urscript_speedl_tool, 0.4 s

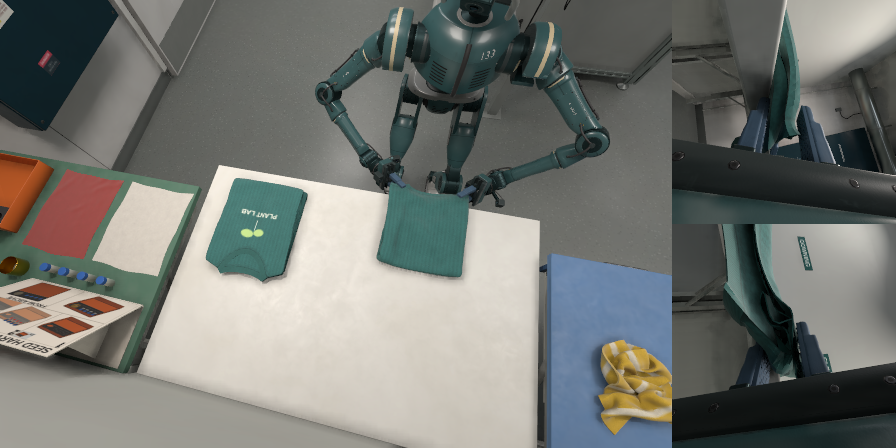R 174 1083 543, 54 -26 -80, 8 -93 36, 27. L 377 1078 494, -83 -27 -48, 8 -93 37, 30. Base. Camera 1886, -6 93 35, 100 6 0

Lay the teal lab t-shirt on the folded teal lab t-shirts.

speedl(in_tool([-0.005, 0.001, 0.005, 0.09, -0.01, 0.11]), a=5) # right
rq_move(185) # right
speedl(in_tool([0.003, 0.001, 0.005, 0.10, 0.00, -0.11]), a=5) # left
rq_move(185) # left
set_base([0.000, 0.000, 0.000])
